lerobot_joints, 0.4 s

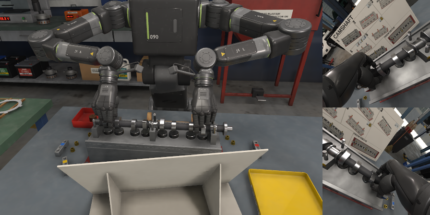R joints 73 45 -88 121 38 -80 80, 443 -135 136, 0 0 -100, 100 1 0, 11, tips 16 29 124, 16 65 126, 7 45 63, -10 43 56, -22 41 51. L joints 83 47 -100 122 39 -74 86, 441 152 134, 0 0 -100, -100 -1 0, 12, tips 15 -27 124, 16 -65 126, 7 -45 63, -10 -43 56, -22 -41 51. Torso joints 343. Base. Camera 1079 128 582, -86 -13 -50, -13 99 -2
{"right_j1.pos": 73.1, "right_j2.pos": 44.9, "right_j3.pos": -87.8, "right_j4.pos": 121.2, "right_j5.pos": 37.9, "right_j6.pos": -79.7, "right_j7.pos": 79.9, "right_grip.pos": 12, "right_thumb_x.pos": 15.6, "right_thumb_y.pos": 28.6, "right_thumb_z.pos": 123.7, "right_index_x.pos": 15.7, "right_index_y.pos": 65.0, "right_index_z.pos": 125.7, "right_middle_x.pos": 6.5, "right_middle_y.pos": 44.7, "right_middle_z.pos": 62.9, "right_ring_x.pos": -10.4, "right_ring_y.pos": 42.7, "right_ring_z.pos": 56.2, "right_little_x.pos": -22.1, "right_little_y.pos": 41.2, "right_little_z.pos": 51.2, "left_j1.pos": 82.9, "left_j2.pos": 47.2, "left_j3.pos": -100.0, "left_j4.pos": 122.3, "left_j5.pos": 39.1, "left_j6.pos": -74.1, "left_j7.pos": 86.2, "left_grip.pos": 13, "left_thumb_x.pos": 15.4, "left_thumb_y.pos": -27.4, "left_thumb_z.pos": 123.8, "left_index_x.pos": 15.5, "left_index_y.pos": -64.6, "left_index_z.pos": 125.8, "left_middle_x.pos": 6.7, "left_middle_y.pos": -44.5, "left_middle_z.pos": 63.3, "left_ring_x.pos": -9.9, "left_ring_y.pos": -42.6, "left_ring_z.pos": 56.5, "left_little_x.pos": -21.8, "left_little_y.pos": -41.4, "left_little_z.pos": 51.4, "t1.pos": 342.9, "forward.pos": 0.0, "left.pos": 0.0, "turn_left.pos": 0.0}

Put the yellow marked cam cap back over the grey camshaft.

{"right_j1.pos": 79.5, "right_j2.pos": 48.4, "right_j3.pos": -85.4, "right_j4.pos": 122.3, "right_j5.pos": 46.5, "right_j6.pos": -78.7, "right_j7.pos": 73.6, "right_grip.pos": 51, "right_thumb_x.pos": 15.4, "right_thumb_y.pos": 0.3, "right_thumb_z.pos": 124.4, "right_index_x.pos": 15.6, "right_index_y.pos": 93.3, "right_index_z.pos": 125.6, "right_middle_x.pos": 6.6, "right_middle_y.pos": 43.6, "right_middle_z.pos": 73.7, "right_ring_x.pos": -10.4, "right_ring_y.pos": 40.7, "right_ring_z.pos": 63.2, "right_little_x.pos": -21.1, "right_little_y.pos": 39.2, "right_little_z.pos": 57.2, "left_j1.pos": 87.9, "left_j2.pos": 48.4, "left_j3.pos": -98.6, "left_j4.pos": 124.2, "left_j5.pos": 44.9, "left_j6.pos": -76.0, "left_j7.pos": 84.4, "left_grip.pos": 49, "left_thumb_x.pos": 15.3, "left_thumb_y.pos": -0.8, "left_thumb_z.pos": 124.0, "left_index_x.pos": 15.5, "left_index_y.pos": -91.5, "left_index_z.pos": 125.3, "left_middle_x.pos": 6.6, "left_middle_y.pos": -42.8, "left_middle_z.pos": 72.5, "left_ring_x.pos": -9.9, "left_ring_y.pos": -40.6, "left_ring_z.pos": 63.5, "left_little_x.pos": -21.7, "left_little_y.pos": -40.3, "left_little_z.pos": 57.3, "t1.pos": 341.1, "forward.pos": 0.1, "left.pos": 0.0, "turn_left.pos": 0.0}
